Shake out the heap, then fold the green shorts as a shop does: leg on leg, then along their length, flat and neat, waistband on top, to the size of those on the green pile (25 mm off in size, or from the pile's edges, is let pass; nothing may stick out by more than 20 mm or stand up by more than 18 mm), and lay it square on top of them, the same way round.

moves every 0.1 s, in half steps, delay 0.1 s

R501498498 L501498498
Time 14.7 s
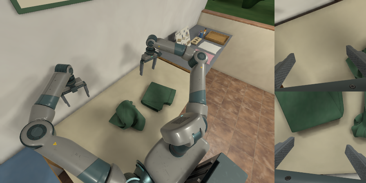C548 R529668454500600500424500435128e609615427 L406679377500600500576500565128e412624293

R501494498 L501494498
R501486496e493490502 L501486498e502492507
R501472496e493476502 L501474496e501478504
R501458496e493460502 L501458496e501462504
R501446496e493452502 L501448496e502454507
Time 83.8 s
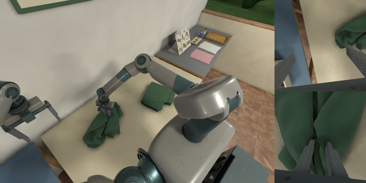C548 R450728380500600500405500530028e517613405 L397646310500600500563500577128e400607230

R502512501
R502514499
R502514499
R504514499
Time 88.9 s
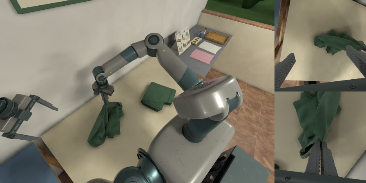C548 R454680378500600500405500530004e529582408 L405636313518595524518473595128e403608220

R528398489e529440491 L525470509513474476500
R530398489 L527468509512472478500
R529398491 L526468511512472478500
R529398491 L528468512513472476500
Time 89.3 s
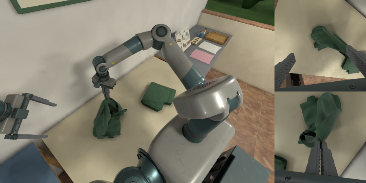C548 R459662376500600500405500530004e535570407 L409631314527590535498465593128e405608216

R529398493 L528468512511474476500
R526398497e528454487 L528468510511474474500
R523400498e527456484 L530468510510476470500
R524400502e527458484 L531468508509478465500
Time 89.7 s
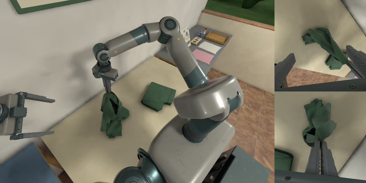C548 R463647375500600500405500530004e542561406 L413626316532584544479460589128e406609212

R524400502e526462486 L533468509508478461500
R526398505e526464486 L535468509507480460500
R527398507e526466486 L537468510507480460500
R528398510e526466486 L537468510507480460500
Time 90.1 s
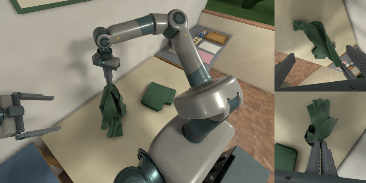C548 R467627375500600500405500530004e548553404 L419620318543572555456464582128e408611208

R530398510e525466484 L539466510509480459500
R532400511e523468483 L539466508509480459500
R532400511e521470483 L539466508509480459500
R531400515e520472480 L539468508507478460500
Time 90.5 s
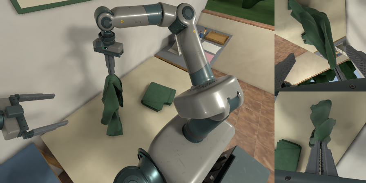C548 R471609377500600500405500530004e554547401 L425615320551557564438473574128e411612202

R533400517e518474480 L539468510507480460500
R533400517e516474479 L539466510507480460500
R533402517e512476478 L539466510508480461500
R527418516e505480481 L533472507507482467500
